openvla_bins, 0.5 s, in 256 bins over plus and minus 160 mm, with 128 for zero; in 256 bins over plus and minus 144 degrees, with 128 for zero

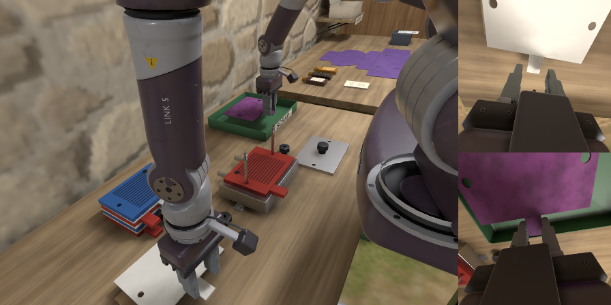R 143 -151 997, 7 83 55, 55 -49 68, 25. L -46 209 477, 7 83 55, 60 -48 64, 41. Base. Camera 1324, -6 -83 -56

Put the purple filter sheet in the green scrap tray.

126 140 138 128 128 128 55 127 136 133 128 128 128 112 128 128 128
